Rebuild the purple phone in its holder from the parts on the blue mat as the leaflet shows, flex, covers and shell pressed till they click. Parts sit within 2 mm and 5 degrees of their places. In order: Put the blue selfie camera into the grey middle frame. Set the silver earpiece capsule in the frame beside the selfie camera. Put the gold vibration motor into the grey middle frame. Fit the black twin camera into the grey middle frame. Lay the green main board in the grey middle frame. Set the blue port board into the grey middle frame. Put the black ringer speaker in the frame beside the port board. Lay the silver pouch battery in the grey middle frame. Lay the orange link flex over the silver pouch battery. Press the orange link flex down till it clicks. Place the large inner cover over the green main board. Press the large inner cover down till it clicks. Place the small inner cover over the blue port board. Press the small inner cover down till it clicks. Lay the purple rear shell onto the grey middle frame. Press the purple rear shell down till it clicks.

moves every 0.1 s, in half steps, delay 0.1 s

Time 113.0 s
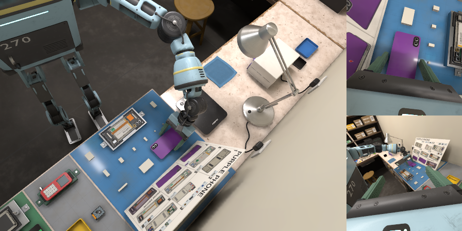C566 R382658307594528521521501402110e289702324 L522753328457581459430499572083e519678417

hold
hold
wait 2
L498488500500498500500
L496476501500494500500
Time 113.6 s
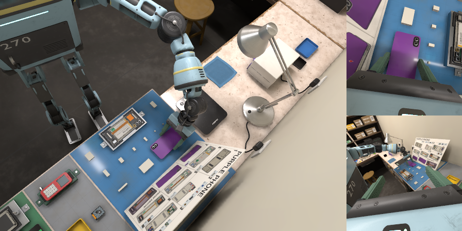C566 R382658307594528521521502402110e289702324 L522753328457581459430499571075e519678417

L490474504500480502500e517468530
L481478505500464502500
L477482506500454500500
L477488506498454500500
